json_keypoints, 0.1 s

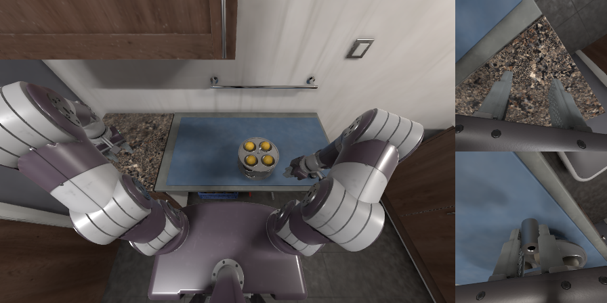R 326 -295 969, 19 28 -94, -86 52 -2, 23. L 333 426 1133, 6 5 -100, -67 74 0, 50. Base. Head 0 57. Camera 11 0 1656, 54 0 -84, 0 -100 0
{"right": {"points": [303.9, -327.9, 1082.5, 344.6, -305.9, 969.7, 308.0, -283.8, 968.9]}, "left": {"points": [324.8, 420.0, 1253.0, 309.3, 452.3, 1133.3, 355.7, 400.6, 1133.6]}, "base": [0.0, 0.0, 0.000], "head": [0.002, 1.002]}

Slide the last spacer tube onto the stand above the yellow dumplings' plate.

{"right": {"points": [311.1, -321.7, 1138.1, 338.5, -291.3, 1024.8, 320.4, -282.5, 1024.6]}, "left": {"points": [324.6, 420.0, 1253.1, 309.2, 452.3, 1133.4, 355.6, 400.5, 1133.6]}, "head": [0.005, 1.002]}
